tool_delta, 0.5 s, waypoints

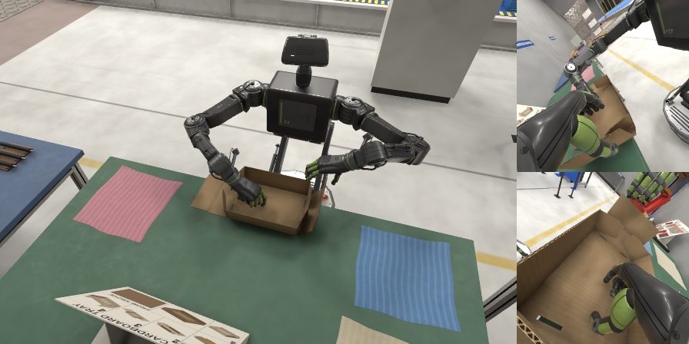R -41 1002 773, 3 100 -1, 95 -3 -31, 41, tips 15 10 117, 15 87 121, 6 44 74, -10 40 66, -22 39 59. L 212 862 773, -17 98 6, 93 18 -32, 74, tips 15 -4 125, 21 -91 126, 4 -94 125, -13 -91 122, -28 -94 107. Base. Camera 1014, -1 73 68, 100 2 0

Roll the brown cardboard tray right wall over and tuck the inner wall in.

R501497513504501500499t500499501i501500502m500501500r500500499l500500500 L500493513499500499497t500500499i500502499m500504500r500502500l500502501
